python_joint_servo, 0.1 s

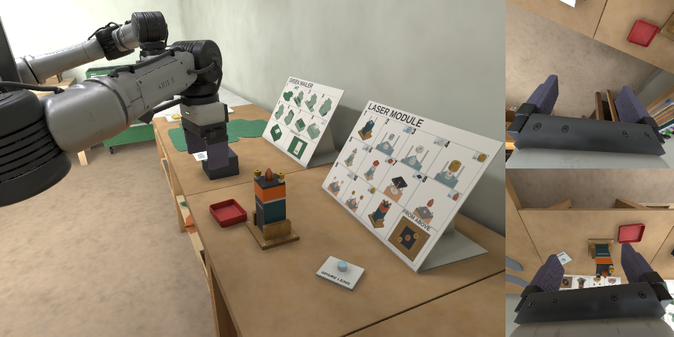R joints 98 81 -89 115 95 -98 34, 413 -447 266, 0 0 -100, 0 100 0, 94. L joints 103 6 -85 94 103 -96 89, 441 -81 330, 0 0 -100, 0 -100 0, 94. Torso joints 360. Base. Camera 188 -1017 495, 46 79 -40, 85 -52 -6
right.servo_j([1.719, 1.415, -1.555, 1.999, 1.660, -1.710, 0.589])
right.gripper.move(0.094)
left.servo_j([1.793, 0.104, -1.476, 1.638, 1.800, -1.671, 1.556])
left.gripper.move(0.094)
torso.move(0.360)
base.move(0.000, 0.000, 0.000)

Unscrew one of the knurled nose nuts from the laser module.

right.servo_j([1.719, 1.417, -1.555, 2.002, 1.659, -1.709, 0.590])
left.servo_j([1.793, 0.104, -1.476, 1.639, 1.801, -1.671, 1.558])
base.move(-0.004, -0.022, 0.110)
